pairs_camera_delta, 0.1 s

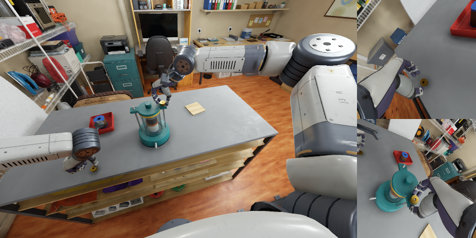R -74 -81 556, 0 71 71, -87 -34 35, 32, tips 16 23 124, 24 70 125, 6 70 125, -10 40 66, -21 39 60. L -393 201 523, 1 71 71, 100 -1 0, 37, tips 15 -21 125, 23 -73 125, 6 -73 125, -10 -40 66, -21 -39 60. Base. Camera 568, 0 -70 -71

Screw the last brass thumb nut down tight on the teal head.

R: position x=+0 y=+0 z=+1 rotation rx=+0.0 ry=-15.7 rz=-15.4 grip=-1 thumb thumb_x=+0 thumb_y=+0 thumb_z=+0 index index_x=+0 index_y=+1 index_z=+0 middle middle_x=+0 middle_y=+0 middle_z=+0 little little_x=+0 little_y=+0 little_z=-1 | L: position x=+0 y=+0 z=+0 grip=+1 thumb thumb_x=+0 thumb_y=+1 thumb_z=-1 index index_x=+0 index_y=+0 index_z=+0 middle middle_x=+0 middle_y=+0 middle_z=+0 ring ring_x=+0 ring_y=+0 ring_z=-1 little little_x=-1 little_y=+0 little_z=-1
